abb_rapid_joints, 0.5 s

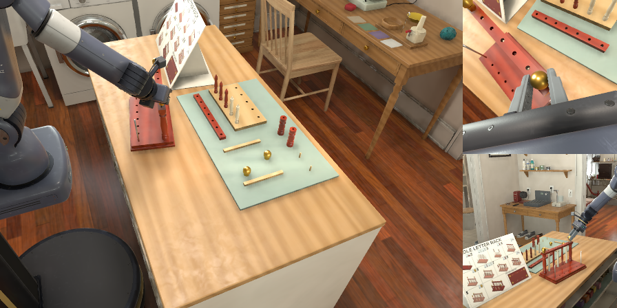R joints 10 24 110 61 40 -105, 489 53 190, 42 50 -76, 76 -65 -1, 25. Torso joints 575. Base. Camera 288 -871 891, 31 63 -71, 91 -40 4
MoveAbsJ [10.0,24.0,110.2,60.6,40.5,-105.2], vmax, fine, tool0;
g_MoveTo 24.7;
Set_torso [575.2];
Set_base [0.0,0.0,0.0];

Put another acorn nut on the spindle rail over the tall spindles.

MoveAbsJ [10.1,22.3,109.8,58.6,41.5,-102.6], vmax, fine, tool0;
g_MoveTo 0.0;
Set_base [0.0,0.1,0.0];
